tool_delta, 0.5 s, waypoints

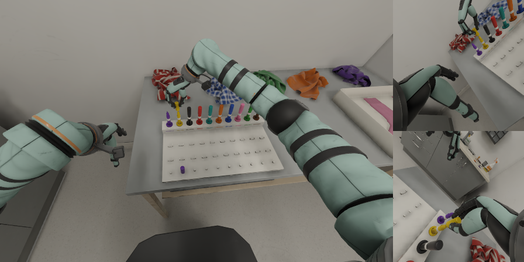R -66 385 428, 0 100 0, -100 0 -8, 9, tips 13 29 104, 20 49 105, 5 51 105. L -210 363 222, 0 100 0, 13 0 -99, 81, tips 13 10 103, 18 -89 104, 3 -90 105. Base. Camera 540, 2 79 62, 100 -2 0

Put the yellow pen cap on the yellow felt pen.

R499499529500500500510t500494500i500506500m500506500 L500500500500500500500 B500500500
